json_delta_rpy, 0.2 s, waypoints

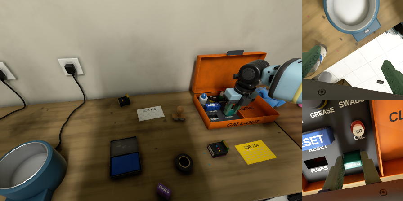R 556 -431 855, 0 0 -100, -3 -100 0, 29. L 341 379 1051, 0 0 -100, -76 -65 0, 110. Base. Head -9 43. Camera 197 -12 1312, 72 -11 -68, -15 -99 0

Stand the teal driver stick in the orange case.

{"right": {"grip": 0.40}}
